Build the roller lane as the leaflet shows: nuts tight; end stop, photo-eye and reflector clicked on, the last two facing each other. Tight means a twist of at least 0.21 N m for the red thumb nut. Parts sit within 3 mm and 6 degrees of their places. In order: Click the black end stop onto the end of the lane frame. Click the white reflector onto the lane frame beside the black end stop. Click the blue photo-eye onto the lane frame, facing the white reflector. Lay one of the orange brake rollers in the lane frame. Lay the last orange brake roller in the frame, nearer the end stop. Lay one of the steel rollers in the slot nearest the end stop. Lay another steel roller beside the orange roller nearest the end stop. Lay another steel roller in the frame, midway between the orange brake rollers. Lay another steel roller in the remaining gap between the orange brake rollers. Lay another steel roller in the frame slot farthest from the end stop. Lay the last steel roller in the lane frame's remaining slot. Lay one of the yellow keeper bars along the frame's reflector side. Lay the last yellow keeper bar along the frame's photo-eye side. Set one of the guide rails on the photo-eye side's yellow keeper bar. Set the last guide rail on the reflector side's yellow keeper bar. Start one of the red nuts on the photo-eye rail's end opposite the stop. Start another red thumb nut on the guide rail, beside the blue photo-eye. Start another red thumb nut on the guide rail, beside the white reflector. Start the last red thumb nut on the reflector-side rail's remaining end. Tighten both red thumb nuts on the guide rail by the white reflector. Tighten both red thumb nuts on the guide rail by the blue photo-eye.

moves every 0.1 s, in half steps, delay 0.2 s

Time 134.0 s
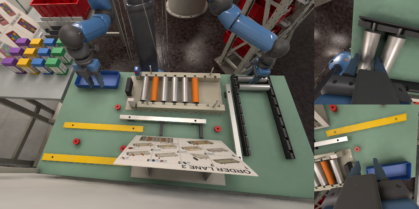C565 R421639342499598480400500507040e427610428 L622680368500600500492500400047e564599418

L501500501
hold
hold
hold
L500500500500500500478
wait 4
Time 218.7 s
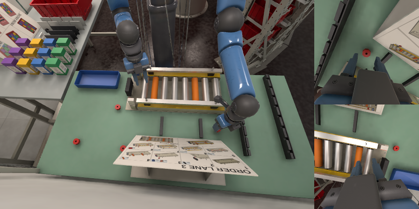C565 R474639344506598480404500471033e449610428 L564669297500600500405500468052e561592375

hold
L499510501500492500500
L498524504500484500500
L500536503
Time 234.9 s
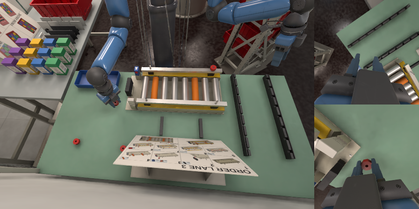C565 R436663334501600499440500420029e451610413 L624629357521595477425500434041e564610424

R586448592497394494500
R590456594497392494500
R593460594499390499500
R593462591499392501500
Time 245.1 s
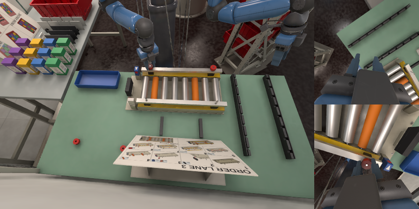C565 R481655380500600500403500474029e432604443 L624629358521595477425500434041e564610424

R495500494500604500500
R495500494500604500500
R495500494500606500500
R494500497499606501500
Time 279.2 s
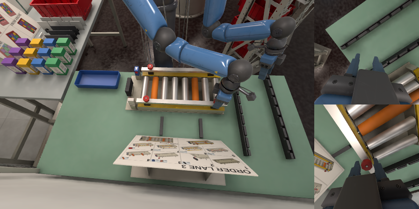C565 R561657323500600500539500592041e501607375 L624653357521595477425500434041e564634424

R500472500
R497444500500494500504 L499500496500498500504
R489440491500462500500 L497496476498486504500
R478452482500428500500 L493490449497470511500
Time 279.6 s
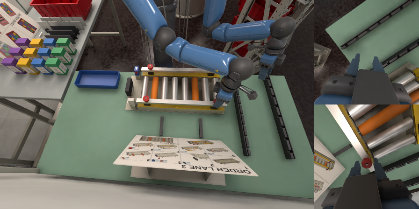C565 R561651323500600500537500593041e501607375 L624654357521595477426500433041e564634424

R471478475500406500500 L487486416497450517500
R468506472500394500500 L484482389498436521500
R467514471501390501500 L483480376496428523500
R467510473501390501500 L482478375496426520500
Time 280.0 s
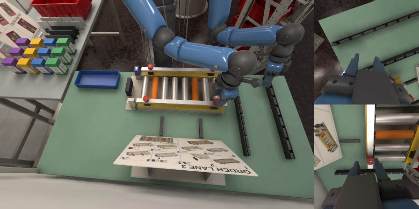C565 R555645319500600500471500596045e499607372 L622651339517597481454491411045e573631409

R468502475500394500500 L482476375498424518500
R471498478500404500500 L482476378498424518500
R478498485500426500500 L484478383499428517500
R485498490500450500500 L485480393500434514500
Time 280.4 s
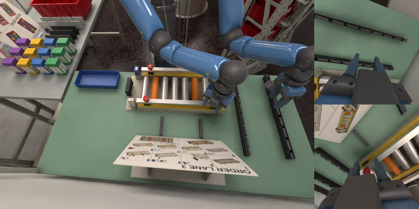C565 R548647313500600500411500545045e496607370 L618646311511599489512487402045e580619384

R492500494500474500500 L489484418498450510500
L492490447498468507500
L497494476498484504500
L500498494
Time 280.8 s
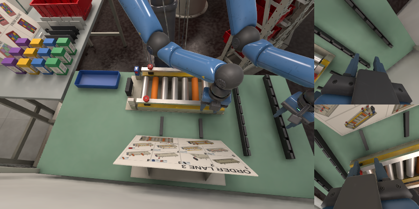C565 R546647311500600500403500523045e495607369 L616643292507600493550491414045e583606368

L501500501
L501500501500500500500
hold
hold
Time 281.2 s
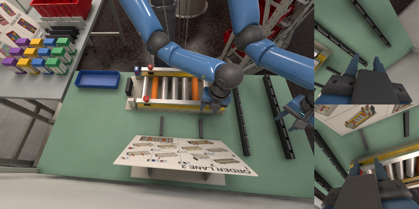C565 R546646311500600500403500523045e495607369 L616642292506600493552491415045e584605368

hold
hold
R500498503
L497500503
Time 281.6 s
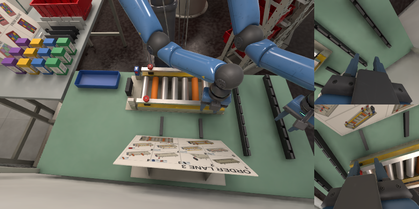C565 R546647311500600500403500523045e495607369 L616643291506600493552491415045e584605367

hold
hold
L500498500
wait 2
Re499494501 L501500501e500496503
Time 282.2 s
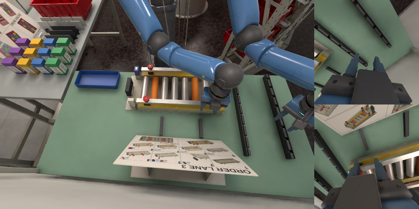C565 R546646311500600500403500523045e495608369 L615643292506600493552491415045e583605368

Re499488501 Le498490504
Re497482503 Le497484506
R499502501e496478504 Le497480506
Re496474504 Le497474506
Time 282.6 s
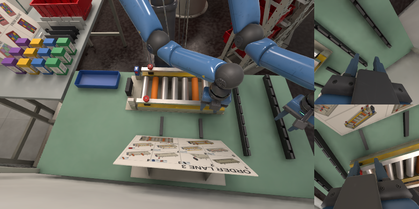C565 R546646311500600500403500523045e494605369 L616643292506600493552491415045e583603368

R500500500e496470504 Le497472506
Re497466503 Le497470506
Re496466504 Le497468506
Re497466503 Le497466506
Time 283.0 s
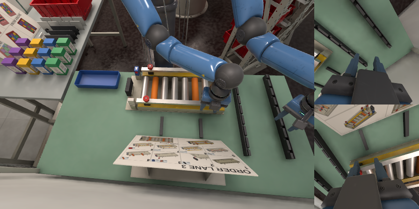C565 R546647311500600500403500523045e494599370 L616643292506600493552491415045e583597369

Re497464503 Le497466506
Re499466501 Le498468504
Re499470501 Le498470504
R500498500e499474501 Le499476501
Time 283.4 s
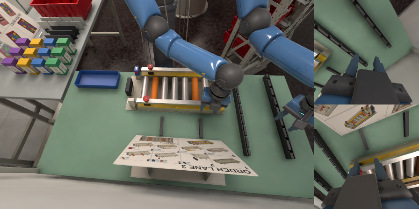C565 R546647311500600500403500523045e493591371 L616643292506600493552491415045e582589370

Re500480500 Le499480501
L500498500
hold
hold
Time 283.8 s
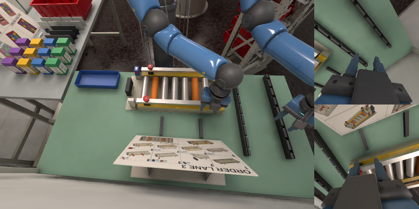C565 R546647311500600500403500523045e493586371 L616643292506600493552491415045e582585370

hold
hold
B499499500
B496495500
R499498501 B490487500
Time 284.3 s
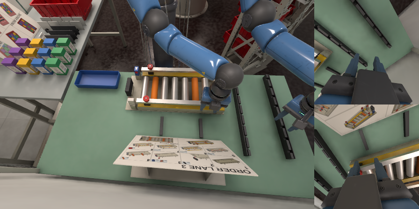C565 R546647311500600500403500523045e493586371 L616643292506600493552491415045e582585370

B484479500
R491494505 B479472500
B474466499
B471462499
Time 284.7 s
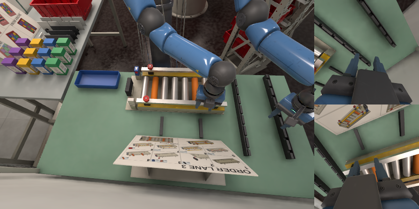C565 R538647316500600500403500523045e484586376 L607643297506600493552491415045e573585376

B469459500
B467457500
B467458500
B469459500
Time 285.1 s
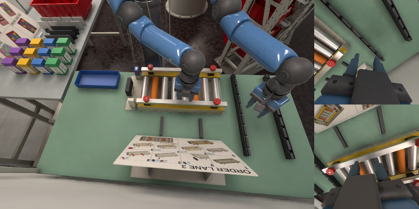C565 R517646328500600500403500524045e464586388 L586643309506600493552491415045e553585387

B472462499
B475467499
B479473500
B484479500
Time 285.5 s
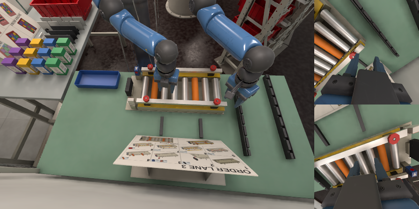C565 R498646339500600500403500524045e446587399 L567642320507600493551490415045e535585398

L506504497 B490487500
hold
hold
hold
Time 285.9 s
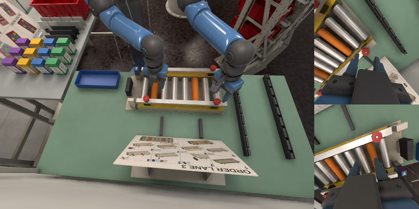C565 R491646344501600500403501524045e439587403 L560642324507600493552490415045e528585402

hold
hold
hold
hold
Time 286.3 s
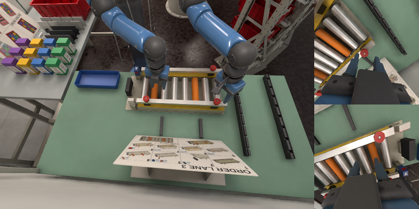C565 R493647343500600500403500524045e439586403 L562643323506600493552491415045e528585402

hold
hold
hold
R497498497500478500500 L500494500501480504500
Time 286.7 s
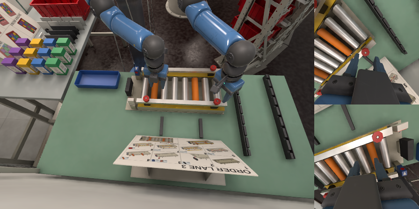C565 R492646343500600500403500524045e439586403 L561642324506600493552491415045e528585402

R490494495500452500500 L497486503504456507500
R486490491500426500500 L496482501505432509500
R483488488500404500500 L494490503507420510500
R482488487500394500500 L497518500507440507500
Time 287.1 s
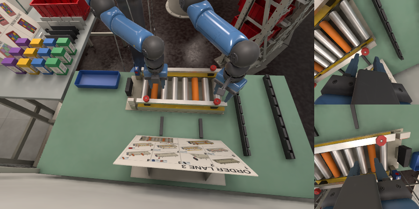C565 R491645342500600500401500489045e438587403 L561640324503600497576495435045e530582400

R482488487500390500500 L500546500504468504500
R482488484500390500500 L500540500501486501500
R484488485500390500500 L501522501
R482486487500390500500 L500506500
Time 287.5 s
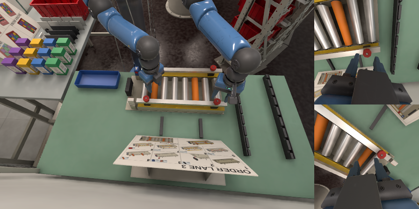C565 R486643338500600500441500419045e436587401 L560647324500600501592501461045e531578397

R481486488500390500500
R482488487500390500500 L499498501
R482490487499390501500
R481488485499390501500
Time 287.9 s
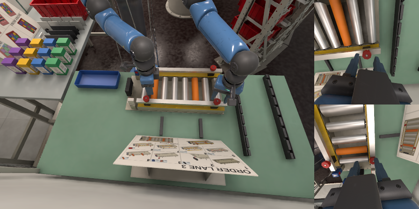C565 R483640335500600500522500402045e435586399 L560648324500600500592500461045e531578397

R482490487500390500500
R484496485500390500500
R485506487500396500500
R486530491500422500500
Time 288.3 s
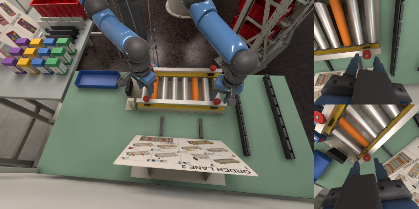C565 R479638332500600500588500452045e434586398 L561648324500600500592500461045e531578397

R490550495500452500500
R496542498500476500500
R500522500
R501508499
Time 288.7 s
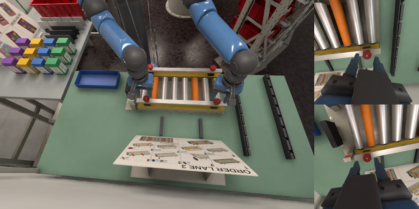C565 R477647330500600500600500492045e433586397 L560648324500600500592500461045e531578397

R500502500
hold
hold
R503516500 L501516499
R503534500 L503534497
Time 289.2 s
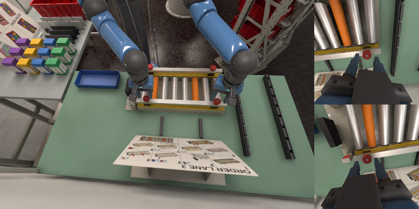C565 R477648330500600500600500493045e433585397 L561648324500600500592500461045e531578397

R503538500 L503538497
R501532499 L501534499497500500500
R500518500 L500518500
R499506501
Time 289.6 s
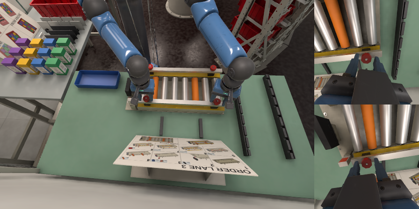C565 R477655330500600500600500493045e434584396 L561656323500600500592500461045e532575395

L500498503
R500498503499502499474 L500500503500500500474
hold
R500500500
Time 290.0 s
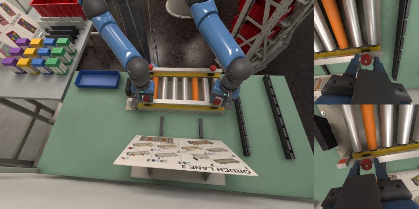C565 R477656330500600500600500492045e433584396 L561657324500600499592500461045e532575395

hold
L501498499
hold
hold
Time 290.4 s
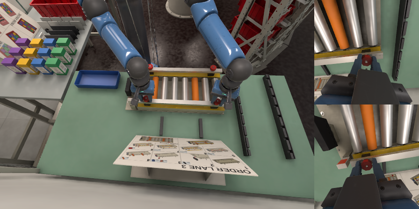C565 R477656330500600500600500492029e433585396 L561657324500600500592500461029e532575395

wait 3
R500500500500526500500 L501498499500526500500
R500500500500556500500 L501498499500554500500
R500500500500580500500 L501498499500578500500
R500500500500596500500 L501498499499596499500
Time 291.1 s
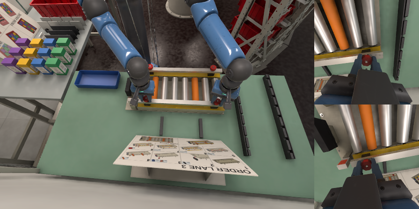C565 R477656330500600500597499477029e433585396 L561657324500600500586500449029e532575395

R500500500500602500500 L501498499499602499500
R500500500500604500500 L501498499500602500500
R500500500500604500500 L501498499499602499500
R500500500500604500500 L501498499499602499500
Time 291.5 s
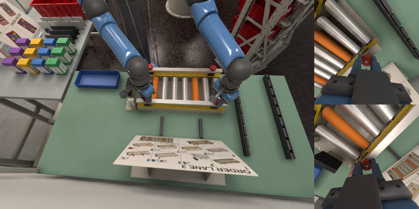C565 R477656330500600500557500418029e433585396 L561657324499600500531500405029e532575395

R500500500500604500500 L501498499499602499500
R500500500500604500500 L501498499499602499500
R500500500500604500500 L501498499499602499500
R500500500500604500500 L501498499499602499500
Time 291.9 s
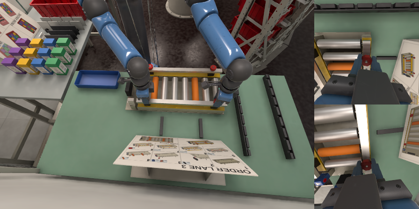C565 R477656330500600500481500402029e434584396 L561657324500600500455500411029e532575395

R500500500500604500500 L501498499499602499500
R500500500499604499500 L501498499499602499500
R500500500499604499500 L501498499500602500500
R500500500500604500500 L501498499500602500500
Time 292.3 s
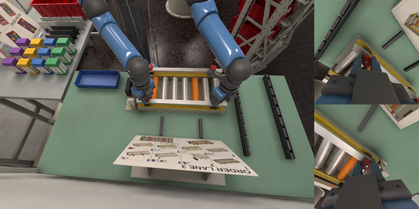C565 R477656330500600500416500446029e433584396 L561657324500600500405500469029e532575395

R501500499500604500500 L501498499497602500500
R501500499499604499500 L501498499499602501500
R500500500499604499500 L501498499500602500500
R500500500500604500500 L500498497499602501500
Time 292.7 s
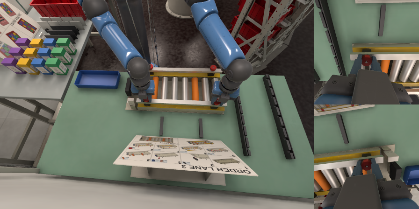C565 R477656330500600500403500523029e434584396 L561657324500600500411500546029e532575394

R500500500500604500500 L501498499499602501500
R500500500499604499500 L501498499499602501500
R500500500500604500500 L501498499499600501500
R500500500499604501500 L501498499499600501500
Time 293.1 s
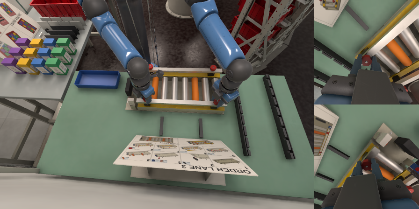C565 R477656330500600500449500586029e434584396 L561657324500600500470500595029e532575394

R500500500499604501500 L501498499499602501500
R500500500500602500500 L501498499499600501500
R500500500499586501500 L501498499499584501500
R500500500499566501500 L501498499499564501500
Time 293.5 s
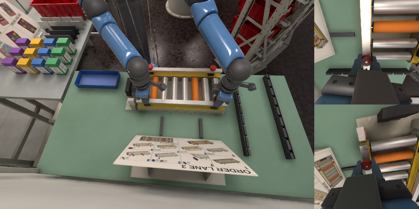C565 R477656330500600500526500597029e434584396 L561657324500600500545500589029e532575394

R500500500500538500500 L501498499499536501500
L501498499499512501500
hold
hold
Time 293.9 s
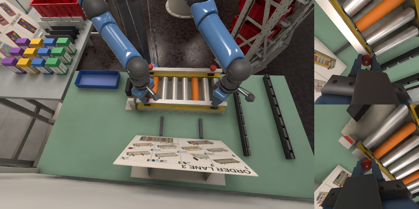C565 R477656330500600500562500578029e434584396 L561657324500600500577500564029e532575395

L500500500500500500500
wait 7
R500500500499500501514 L500500500500500500515
R500500500500500500512 L500500500500500500512
R500500500500500500500
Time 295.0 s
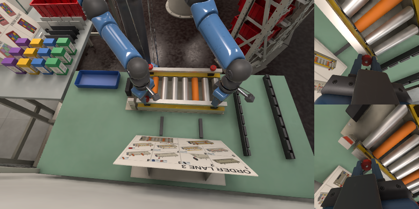C565 R477656330500600500562500578029e434584396 L561657324500600500577500564029e532575394

hold
hold
hold
R500500500500494500500 L500498500500494500500
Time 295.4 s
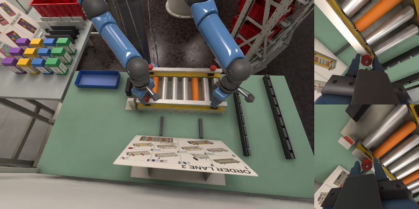C565 R477657330500600500562500578041e434584396 L561657324500600500577500564041e532575394

R500500500500470500500 L500498500499468501500
R499498501500442500500 L500498500499440501500
R499498501500416500500 L500500500500416500500
R500500500500400500500 L500500500500400500500
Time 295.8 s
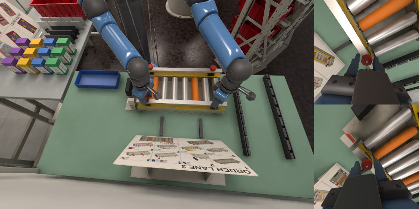C565 R477657330500600500542500591041e434584396 L561657323500600500559501581041e532575395

R500500500500394500500 L500498500500394500500
R500498500500392500500 L499498501500392500500
R500498500500392500500 L499498501500392500500
R500500500500392500500 L499500501501394501500
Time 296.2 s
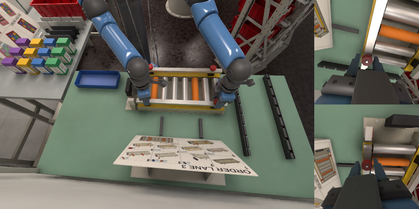C565 R477657330500600500464500593041e434584396 L561657323500600499483501599041e532575395

R499500501500392500500 L500500500501392501500
R499498501500392500500 L500500500500392500500
R500500500500394500500 L500500500500392500500
R500500500500394500500 L500498500500392500500
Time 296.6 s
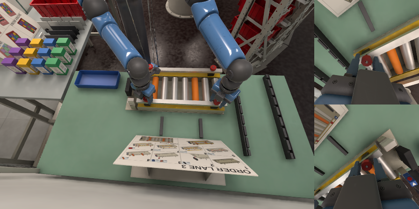C565 R477657330500600500407500536041e433585396 L561657323500600500416500554041e532575394

R500498500500392500500 L500498500500394500500
R499498501500392500500 L499500501500394500500
R500500503500392500500 L499500501500392500500
R501500501500392500500 L500498500500392500500
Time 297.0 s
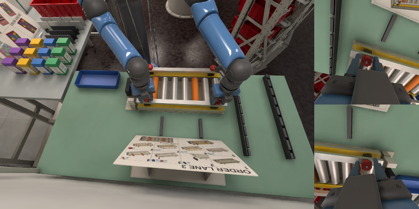C565 R477656330500600500410500456041e433585396 L561657323500600500403500475041e532575394

R500500500499392501500 L500498500500392500500
R500498500499392501500 L500500500500392500500
R500500500501392501500 L501500501500392500500
R500498500501392501500 L500498500499392501500
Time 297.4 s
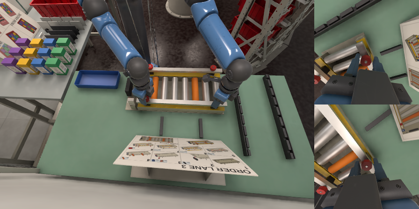C565 R477657330500600499473499404041e433585396 L561657323500600500454500411041e532575394

R500498500500392500500 L500498500499392501500
R499500501500394500500 L500500503500392500500
R499500501500394500500 L499500501500392500500
R500500500500392500500 L500500500500394500500
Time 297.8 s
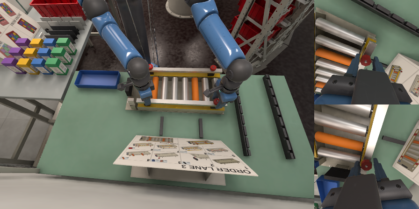C565 R477657330500600500553500415041e434584396 L561657323500600500535500406041e532575395

R500500500500392500500 L500498500500394500500
R500498500500396500500 L500498500500396500500
R500498500500412500500 L500500500500412500500
R500500500500434500478 L500500500500434500478
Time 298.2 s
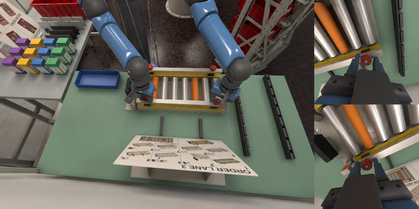C565 R477657330500600500598500480041e434584396 L561657323500600500592500461041e532575394

R499500501500466500500 L499498501500464500500
R500498503500490500500
L500500500
R500500500
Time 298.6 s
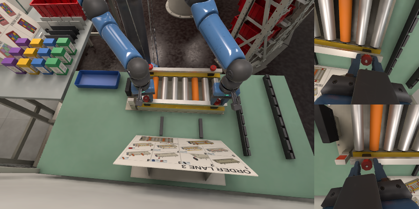C565 R477656330500600500599500511041e434584396 L561657323500600500600500492029e532575395

hold
hold
hold
R500500500500526500500 L500500500500526500500
R500500500500554500500 L500500500500554500500
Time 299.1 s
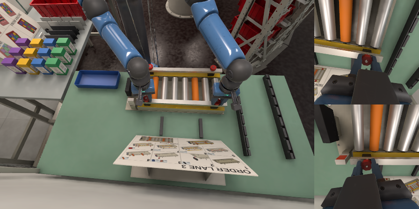C565 R477656330500600500599500511029e434584396 L561657323500600500600500492029e532574394

R500500500500576500500 L501500501500576500500
R500500500500592500500 L501500501500592500500
R500500500500600500500 L501500501500600500500
R500500500500600500500 L503500500500600500500
